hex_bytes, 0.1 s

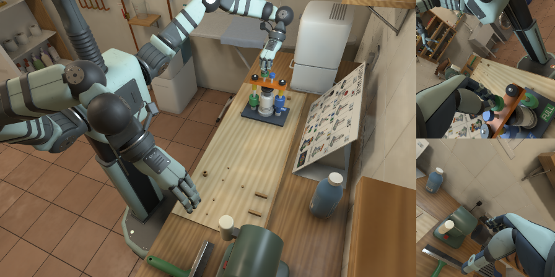R -108 466 279, 0 100 0, 82 0 -57, 81, tips 13 -10 103, 18 89 104, 3 90 105, -11 90 102. L 172 632 913, 0 100 0, 59 0 81, 0, tips 13 -33 104, 20 -43 105, 5 -47 105, -8 -34 55. Base. Camera 883, -7 75 66, 100 9 0

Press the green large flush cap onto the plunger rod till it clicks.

800800800800800800000800800800800800800800800800800800800800800800800800800FFF800800800800800800800813801800800800800800800
